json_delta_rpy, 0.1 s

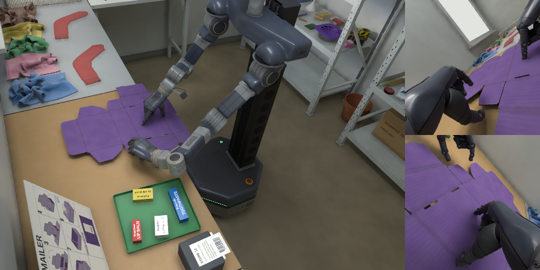R 494 8 15, 9 0 -100, 96 25 8, 70, tips 15 -12 123, 15 104 124, 6 43 74, -10 40 66, -21 39 59. L 639 187 44, 30 -53 -79, -39 69 -62, 39, tips 15 -10 124, 15 -84 125, 6 -43 74, -10 -40 66, -21 -39 60. Base. Camera 884 1058 1087, -38 -59 -72, -89 45 10

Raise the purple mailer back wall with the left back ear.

{"right": {"position": {"x": -0.3, "y": 0.2, "z": 0.6}, "rotation": {"roll": -0.1, "pitch": -1.9, "yaw": 0.0}, "grip": 0.71, "thumb": {"thumb_x": 0.0, "thumb_y": 0.9, "thumb_z": 0.9}}}
